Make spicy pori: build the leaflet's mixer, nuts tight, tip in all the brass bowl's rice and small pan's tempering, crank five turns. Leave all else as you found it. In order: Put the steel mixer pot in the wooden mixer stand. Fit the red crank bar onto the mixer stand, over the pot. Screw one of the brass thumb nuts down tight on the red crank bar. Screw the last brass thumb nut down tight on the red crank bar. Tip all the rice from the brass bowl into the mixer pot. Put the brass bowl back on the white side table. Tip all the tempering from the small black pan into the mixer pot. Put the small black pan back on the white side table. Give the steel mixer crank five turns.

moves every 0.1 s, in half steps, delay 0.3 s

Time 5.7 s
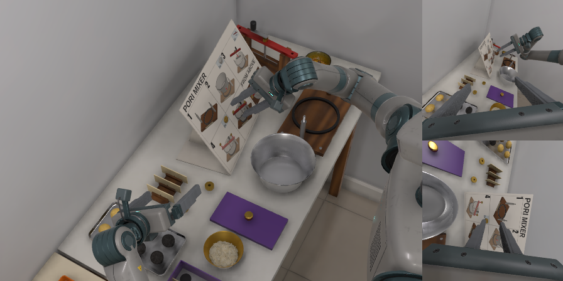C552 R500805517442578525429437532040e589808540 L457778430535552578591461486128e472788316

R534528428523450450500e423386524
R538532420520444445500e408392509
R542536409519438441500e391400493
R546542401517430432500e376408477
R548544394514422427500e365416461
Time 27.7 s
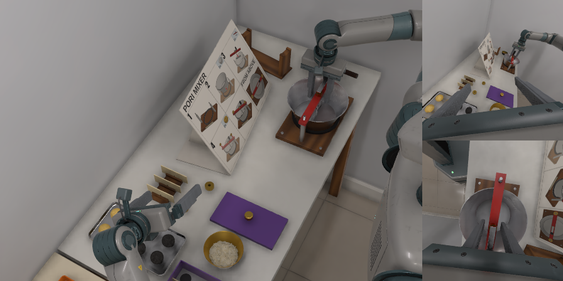C552 R565833552500600500413500550046e650758545 L458778431535552578591461485128e472788317

R494428490500488500500e491504504
R483414482500472500506e475502511
R462426467500446498500
R441452452500424498500
R425480441500408498500
R420496436498402498500
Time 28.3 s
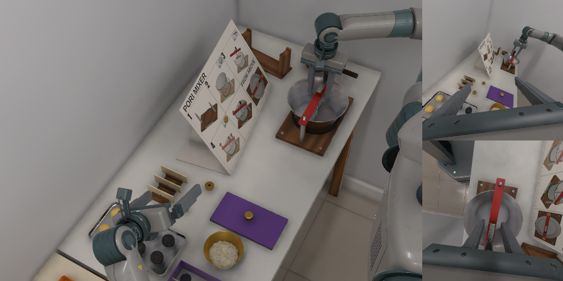C552 R564824550500600500410500545049e650758545 L458778431535552578591461485128e472788317

R418504433498400498500
R418508433498400498500
R418510433498400498500
R418512435498400500500
R418514435500400500500
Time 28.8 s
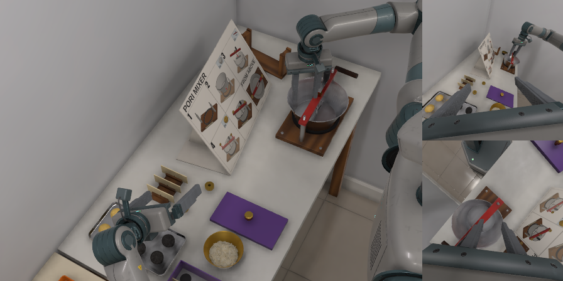C552 R550819540501600501401501486052e634754552 L458778431535552578591461485128e472788317

R418514435500400500500e384482514 Le499500506
R418514433500400500500e383482509
R418512435498400500500e381480503
R418514435498400500500
R418514435498400500500
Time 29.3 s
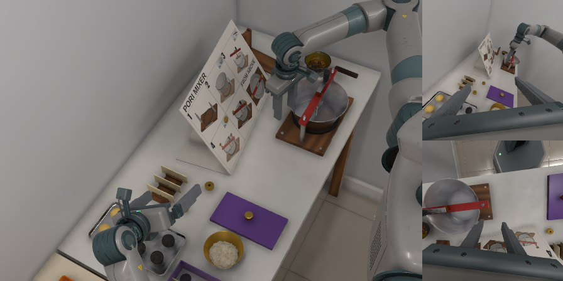C552 R533822527502600502434502425052e611751556 L458778431535552578591461486128e472788317

R418514435500402500500
R418514435500402500500
R418514433500400500500e380494476
R418514435500400500500e382494470
R418514435500400500500e386494467
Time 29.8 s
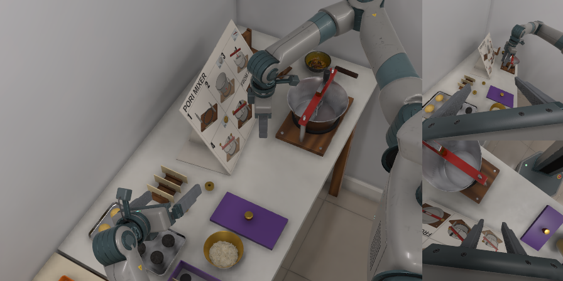C552 R517826514502600502498502400052e588748556 L458778431535552578591461485128e472788317

R418514435500400500500
R418514435500400500500
R418514435500400500500
R418514435500400500500
R416514433500400500500e401506448
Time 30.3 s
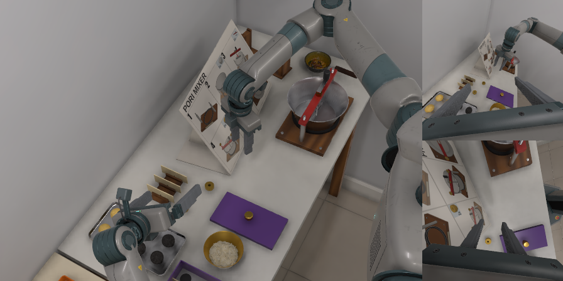C552 R500829501501600503563501423052e565746551 L458778431535552578591461485128e472788317

R416514433498400500500e404506444
R418514435500400500500e408502441
R418516435500400500500
R418518435500400500500
R419518437500400500500
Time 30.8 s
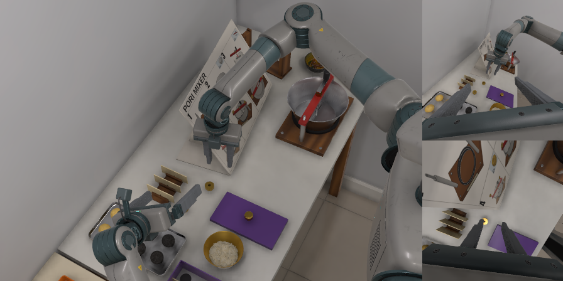C552 R483832488500600503598500482052e545747541 L458778431535552578591461485128e472788317

R421524438500400500500
R425532441500400500500e427522433
R428536444498406500500
R448540458498424502500
R467540472500446502500
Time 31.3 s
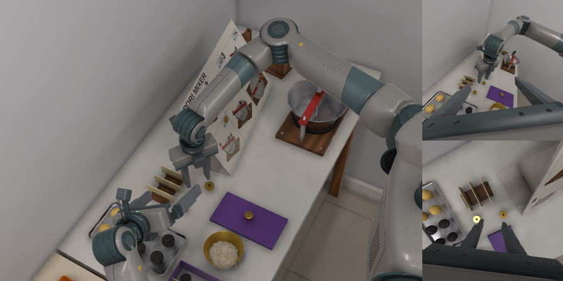C552 R466837475500600503587499550052e529750528 L458778431535552578591461485128e472788317

R486526489500468502500
hold
R500502498
hold
hold
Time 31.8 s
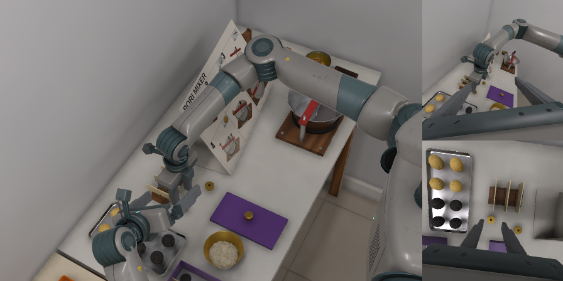C552 R455844467499600502552499585052e520755519 L457778430535552578591461485128e472788317

hold
hold
R502498500
R503498503
hold
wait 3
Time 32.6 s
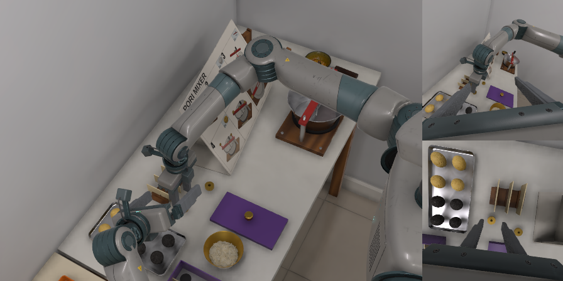C552 R455845467499600501550499587052e520755519 L458778430535552578591461485128e472788317

R503518495
R504540491498500498500
R504558491
R503564495
R502558498
R504546499e494526489
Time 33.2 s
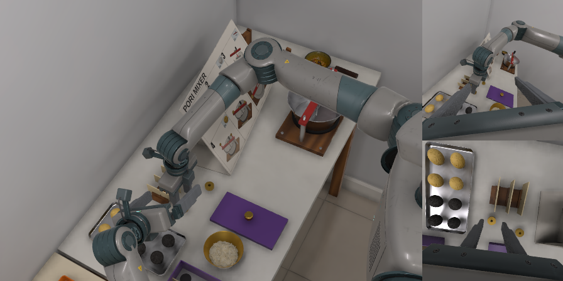C552 R456849467500600501550499587052e519757519 L458778431535552578591461485128e472788317

R502528498
R502512498500500502500
hold
hold
R502498500
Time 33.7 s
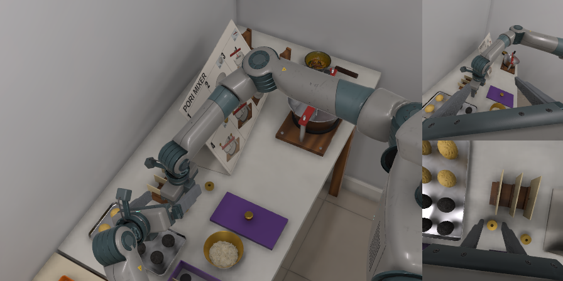C552 R456859466500600501550499587052e519763517 L458778431535552578591461485128e472788317

R502498500500500500460
R502498500500500500460
R502498500500500500468
hold
hold
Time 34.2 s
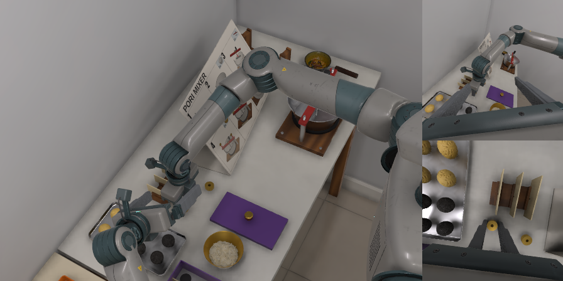C552 R456859466500600500550500587028e519763517 L458778431535552578591461485128e472788317

hold
R504478501
R511456504
R537434518
R568424535
R595426553
R611432563e585454582
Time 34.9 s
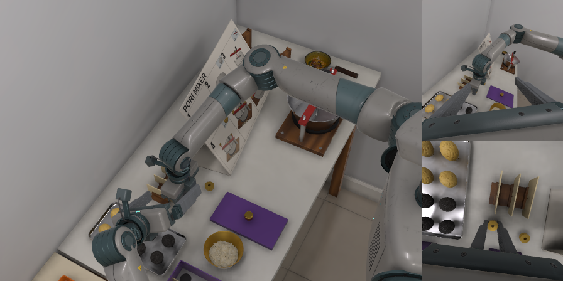C552 R456855467500600500550500587027e519762518 L457778431535552578591461485128e472788317

R619438567
R621444567
R622446568
R622448568
R622448568
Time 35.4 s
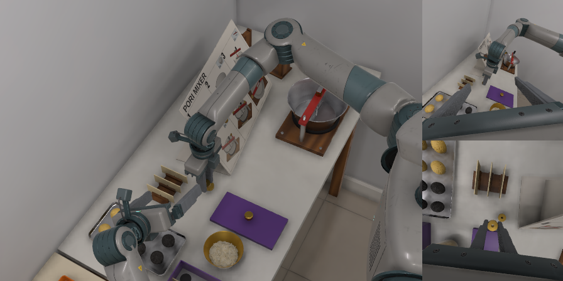C552 R475842478499600500550500587027e534753533 L458778431535552578591461485128e472788317

R624448568
R624450568e634480552
R624450568
R623450566
R623450566
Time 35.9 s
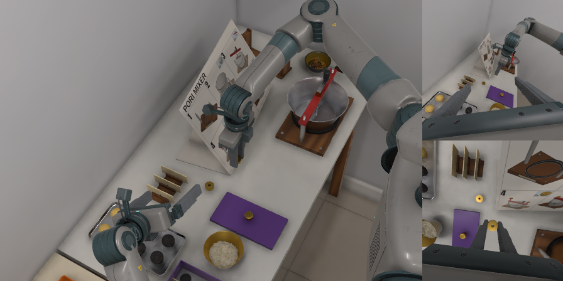C552 R499831492499600500550500587027e559748548 L458778431535552578591461485128e472788317

R622450568
R624450568
R624452568
R624454568
R624462568
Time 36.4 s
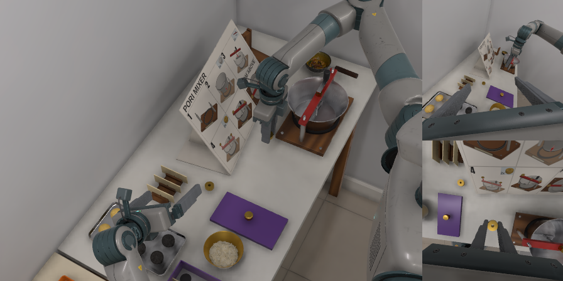C552 R524822506499600500550501587027e590746556 L458778431535552578591461485128e472788317

R619474565
R593498551
R562516534
R531520517
hold
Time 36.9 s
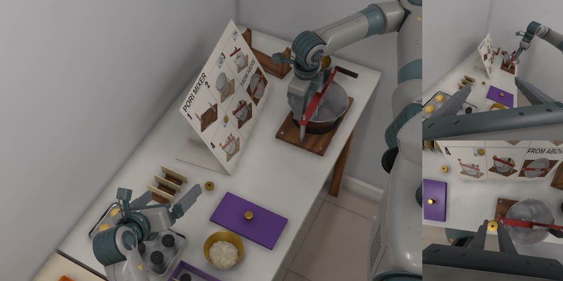C552 R548814520499600500550501587027e624752555 L458778431535552578591461485128e472788317

hold
hold
hold
hold
hold
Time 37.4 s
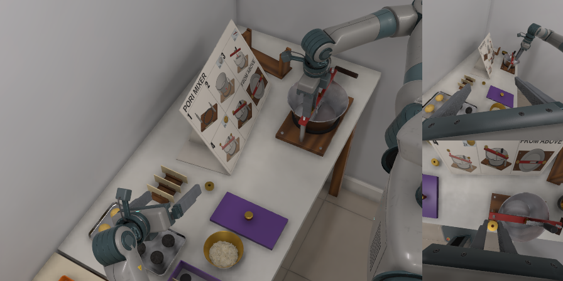C552 R553817524500600500550500587027e633755552 L457778431535552578591461485128e472788317

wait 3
R503498497
R501498496
hold
hold
R495508503
R488518508
R486524509
R488524508
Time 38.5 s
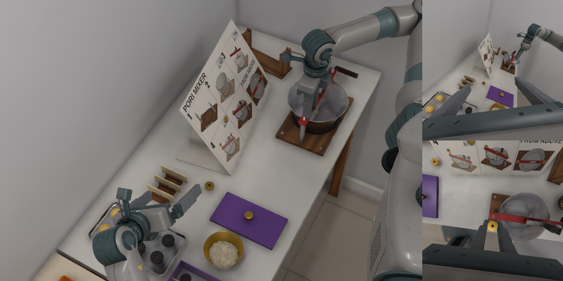C552 R553817524500600500550500587027e633755552 L458778431535552578591461485128e472788317

R493522505
R498520502
R500516500
R500514498
hold
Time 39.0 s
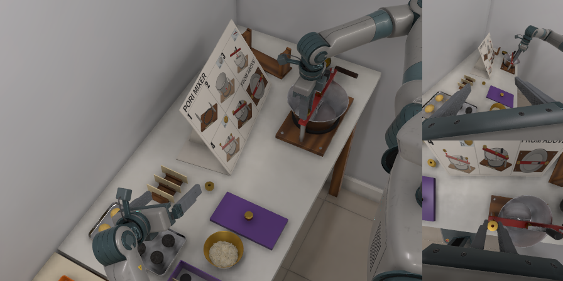C552 R551822526500600500550500587027e632755553 L458778431535552578591461486128e472788317

hold
hold
hold
R500502498
R500506498
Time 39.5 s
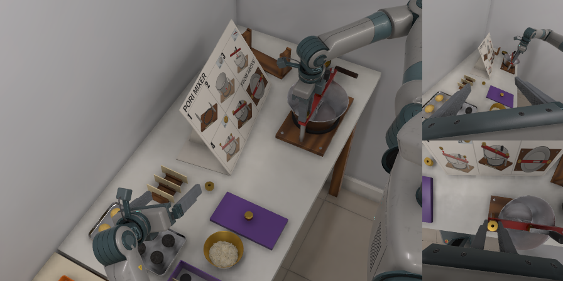C552 R551825526500600500550500587027e632755553 L458778431535552578591461485128e472788317

R500510498
R501510496500508500500
R501506496500546502500
R500502498500592502500
R500498498500626502500
R500498498500642502500
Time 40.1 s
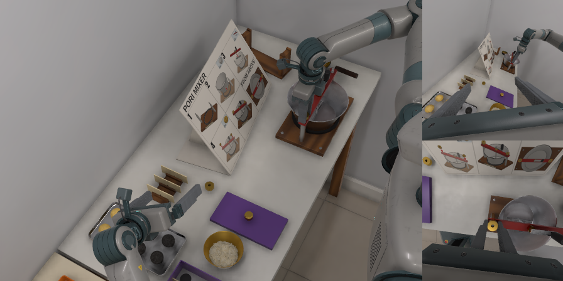C552 R551827526500600500551500586027e631755553 L458778431535552578591461485128e472788317

R500498498500646502500
R500498498501648504500
R500498498501648504500
R500498498501648504500e498506500 Le502500502
R500498498499650504500
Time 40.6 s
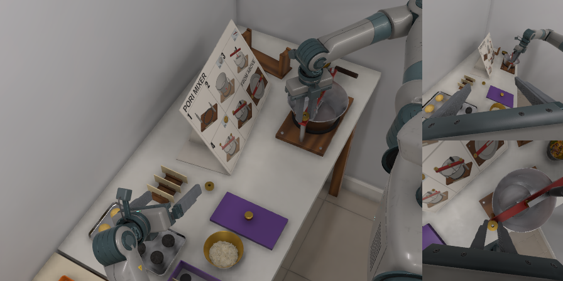C552 R551827526500600500597500525027e632754553 L458778431535552578591461485128e472788317

R500498498499650504500
R500498498501652504500
R502498498501650504500
R502498498501648504500
R502498498501648504500
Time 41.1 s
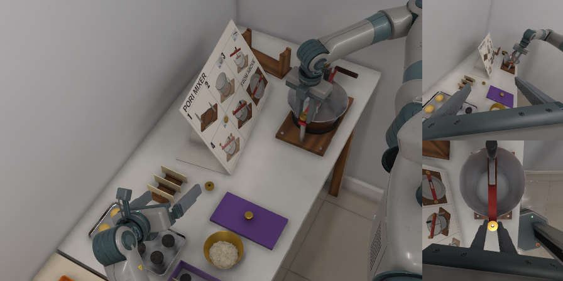C552 R551827526499600501571502429027e631755553 L458778431535552578591461485128e472788317

R502498498502648502500e491504502 Le500498502
R503498497500650502500
R503498497500650502500
R503498497500650502500
R503498497500648502500
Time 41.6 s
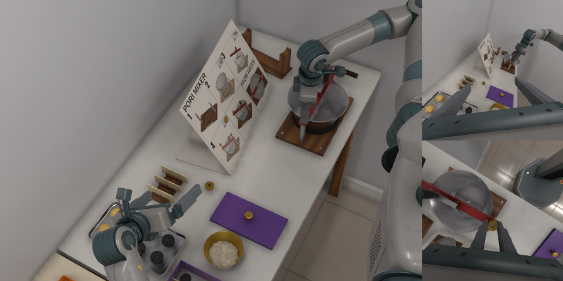C552 R550827526499600502475502403027e631754553 L458778431535552578591461485128e472788317

R503498497499648504500
R503498497499648504500
R503498497499650504500
R501498494499650504500e496502499
R501498494499642504500
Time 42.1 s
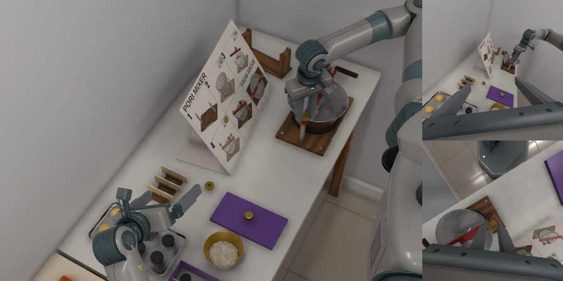C552 R551827526501600502404501473027e630754553 L458778431535552578591461485128e472788317

R501498496500602502500
R501498496500558502500
hold
hold
hold
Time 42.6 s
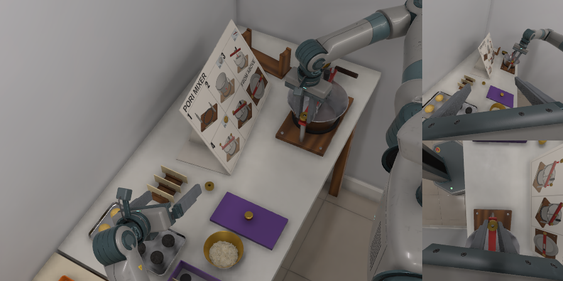C552 R551827526501600501424500565027e630754553 L458778431535552578591461485128e472788317

hold
R501498496500500500515
R501498496500494500500
R501498496500456500500
R503496497500414500500
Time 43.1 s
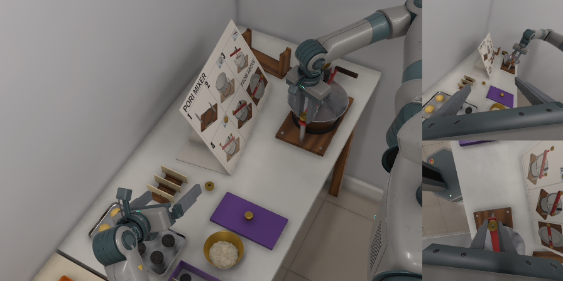C552 R551827526501600501431500573027e630754553 L458778431535552578591461485128e472788317

R502496498500380498500
R502496498500364498500e496504501 Le499498504
R500496498500358498500
R500498498500356498500
R500498498500356498500
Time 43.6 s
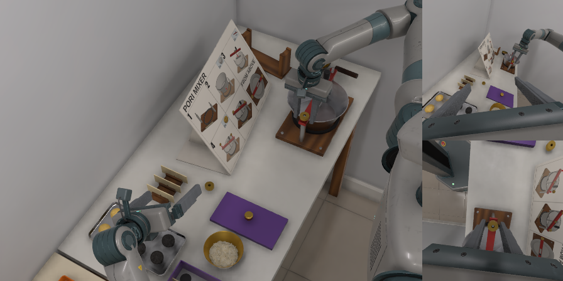C552 R551827526501600502410500543042e630754553 L458778431535552578591461485128e472788317

R500498498500356498500
R500496498500356498500
R502498498500356498500
R500496498500356498500e498504500
R502498498500356498500
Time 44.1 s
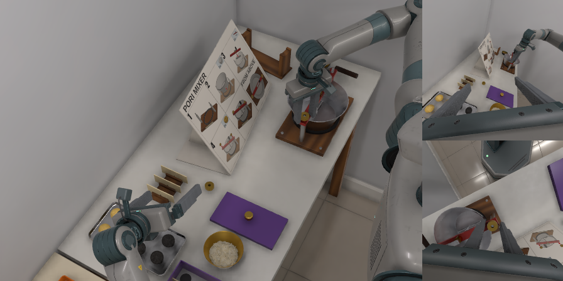C552 R551827526500600502415501448042e631754553 L458778431535552578591461485128e472788317

R500496498500356498500
R500496498500356498500
R501496496500356498500
R501498496500356498500
R501498496502356498500e498504500 Le502500502
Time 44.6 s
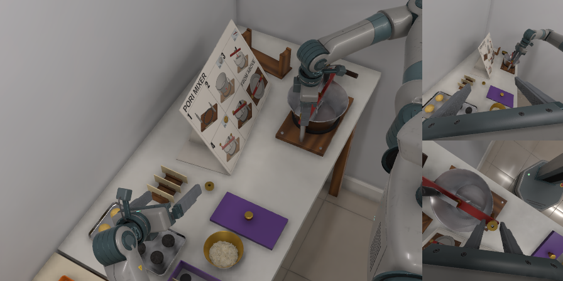C552 R551827526499600502499502400042e631755553 L458778431535552578591461485128e472788317

R502498498502356498500
R502496498500356498500
R502498498500356498500
R501498496500356498500
R501496496500356498500
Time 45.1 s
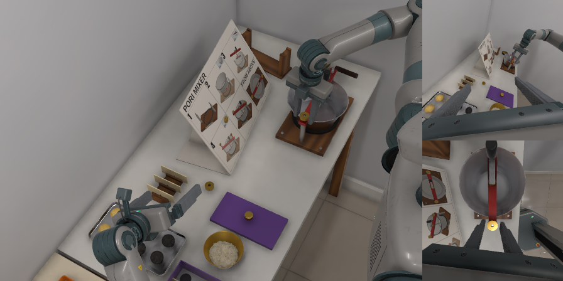C552 R551827526499600502584502446042e632755553 L458778431535552578591461485128e472788317

R501496496500356498500
R502496498500356498500e496504501 Le500498502
R502498498500356498500
R502498498500356498500
R502498498500356498500
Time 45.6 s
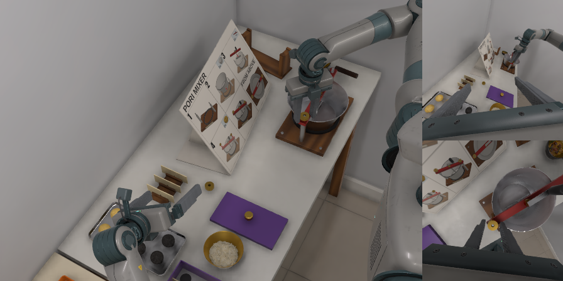C552 R551827526499600501591500542042e632754553 L458778431535552578591461485128e472788317

R503496497500364498500
R501496496500400500500
R500496498500442500460
R500498498500478500460
R502498498500502500460
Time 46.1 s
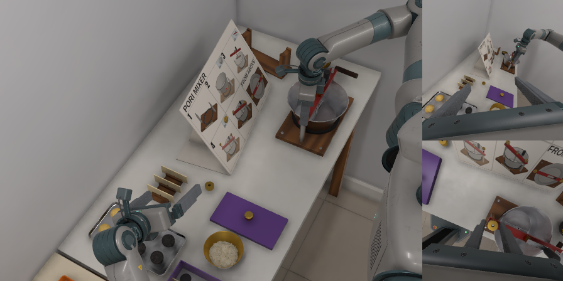C552 R551827526500600501514499599042e631754553 L458778431535552578591461485128e472788317

R503498497500546500500
R503498497500588502500
R501498496500622502500e498504498
R501498496500638502500
R501498496500644502500
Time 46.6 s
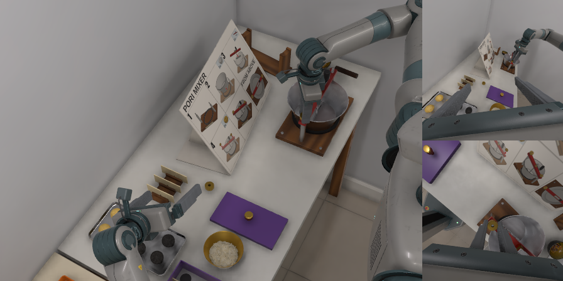C552 R551827526500600501495499600027e631754553 L458778431535552578591461485128e472788317

R501498496499644504500
R501498496499644504500
R501498496499644504500e500504498
R501498496499644504500
R501498496499644504500
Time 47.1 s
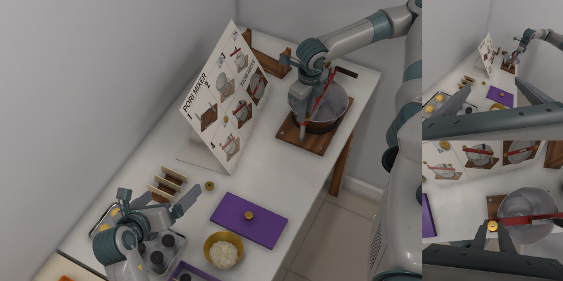C552 R551827526500600500576500565027e631754553 L458778431535552578591461485128e472788317

R501498496499644504500
R501498496502644502500
R501498496502644502500
R501498496501642504500e496504501 Le501500504
R501498496501642504500
